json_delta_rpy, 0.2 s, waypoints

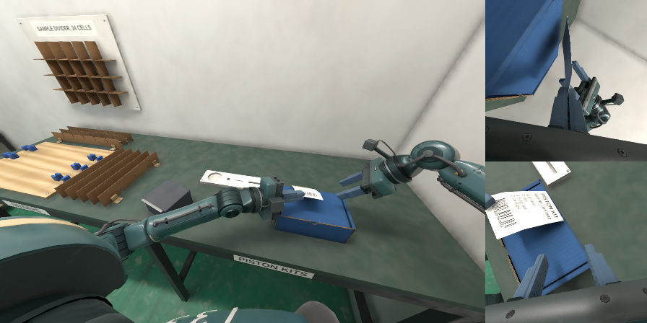R 562 -126 137, 14 57 -81, 98 -18 4, 54. L 478 1 143, 60 -79 -16, 31 4 95, 0. Base. Head 22 36. Camera 111 32 499, 76 30 -58, 37 -93 0

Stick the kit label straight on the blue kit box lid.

{"right": {"position": {"x": 0.0, "y": 0.1, "z": -0.1}}, "left": {"position": {"x": -4.6, "y": -21.6, "z": -9.1}}}
